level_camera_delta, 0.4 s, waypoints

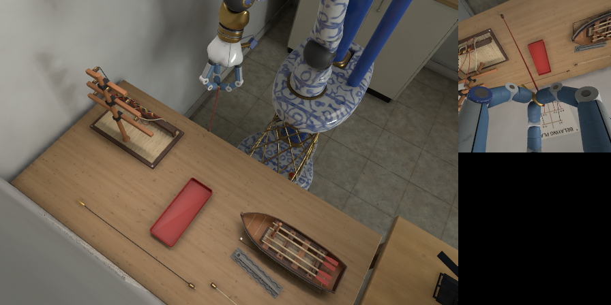R 6 689 562, -16 95 -25, 16 -23 -96, 8, tips 0 -13 132, 10 5 131, -10 5 131. Base. Camera 1152, 5 88 47, 100 -6 0

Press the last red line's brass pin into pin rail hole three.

R499500500500500500492t500500500i493499495m508499495 B501500500
